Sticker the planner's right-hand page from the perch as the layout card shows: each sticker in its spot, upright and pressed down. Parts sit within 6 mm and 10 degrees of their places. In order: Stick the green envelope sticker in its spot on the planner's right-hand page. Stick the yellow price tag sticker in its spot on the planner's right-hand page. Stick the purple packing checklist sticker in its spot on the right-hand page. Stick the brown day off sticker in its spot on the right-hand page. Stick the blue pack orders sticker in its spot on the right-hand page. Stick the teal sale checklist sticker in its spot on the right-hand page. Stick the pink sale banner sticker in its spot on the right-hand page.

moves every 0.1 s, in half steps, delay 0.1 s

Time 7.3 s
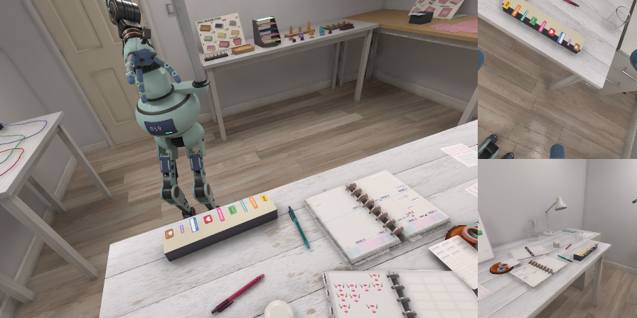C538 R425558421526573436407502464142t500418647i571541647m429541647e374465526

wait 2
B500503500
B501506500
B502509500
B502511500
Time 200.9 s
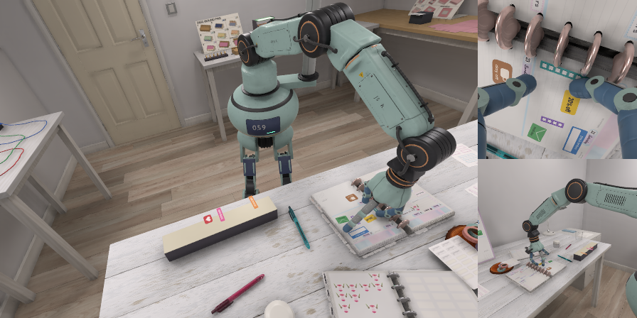C538 R574643354486597518504518402096t500468647i519512645m402557627e548535407

Ri499510503
Ri498499503
Ri498489503
Ri500483502
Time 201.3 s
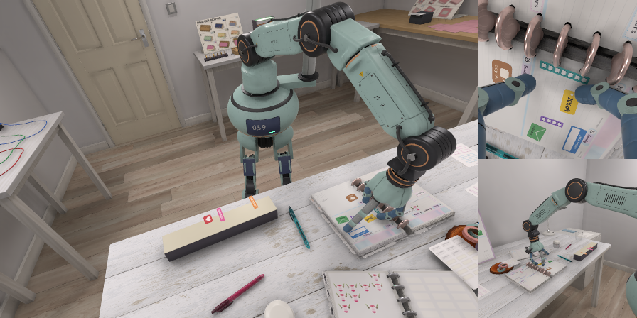C538 R575643353486598517505518402097t500468647i516519646m402557627e548535407

Ri502484501
R499504504502500500500i507487500
R500492502i512495501
R500484500500502500500i510504500
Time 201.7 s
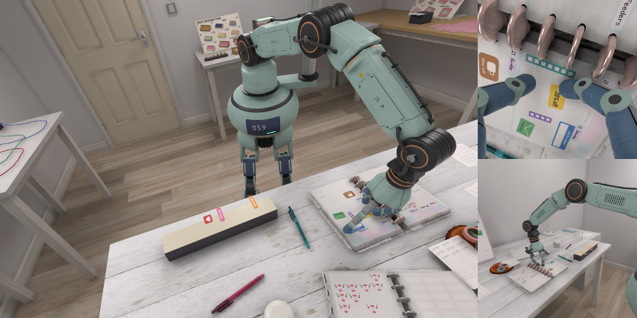C538 R574643353486597518504518402091t500468647i515501646m402557627e548535407

R500482500495508497500i504511500
R500486500489514495500i497510500
R500490500485518493500
R502490500485520493500i496502500
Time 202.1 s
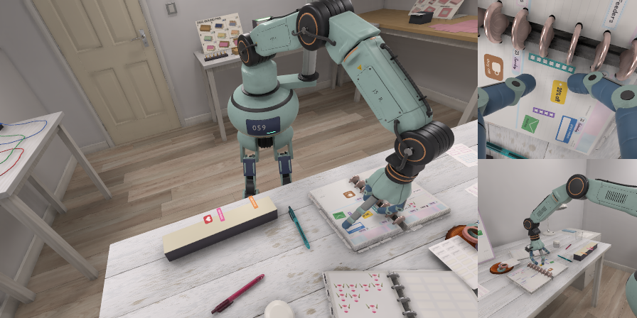C538 R574640353489598514499514401096t500468647i522508647m402557627e547530408

R502490500486520491500
R502490500486520491500
R500492500487516493500
R500496500491512494500
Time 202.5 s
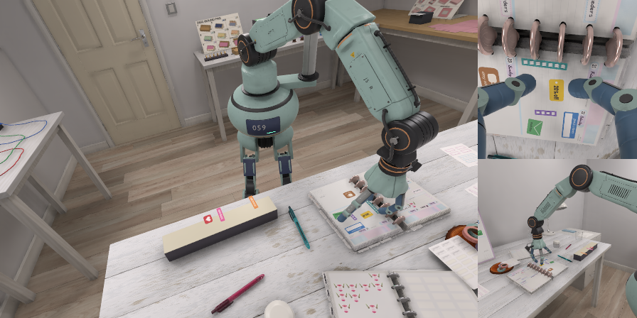C538 R575638353497600504485504401095t500468647i518510647m402557627e545521410

R502498500
hold
hold
R500500500
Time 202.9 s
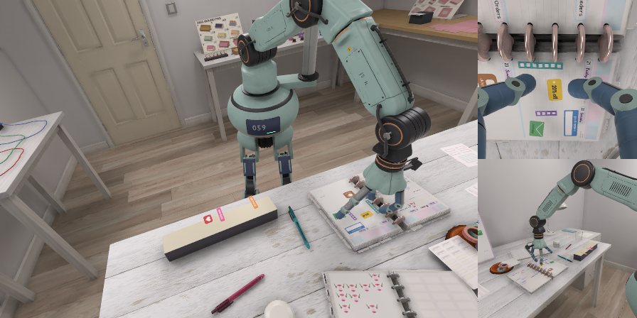C538 R575637353500600500480500402095t500468647i518510647m402557627e544518411

Rt500515500
Rt500513501
Rt500515500
Rt500510499
hold
